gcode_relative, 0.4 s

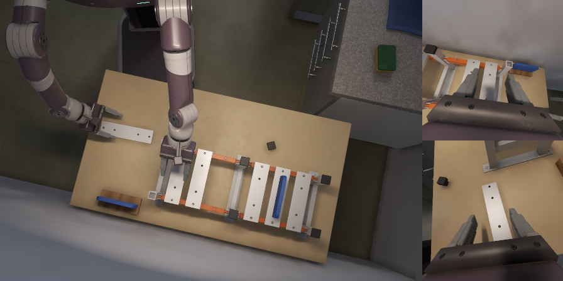R 526 -68 72, 19 62 -76, 95 -31 -1, 72. L 714 161 270, 67 -18 -72, -26 -97 0, 59. Base. Camera 781 271 1522, -13 0 -99, 4 100 0

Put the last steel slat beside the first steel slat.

T1 G91 G1 X11.8 Y25.7 Z-27.9 A-0.4 B0.2 C4.3 S72.0
T2 G91 G1 X0.2 Y0.7 Z-0.1
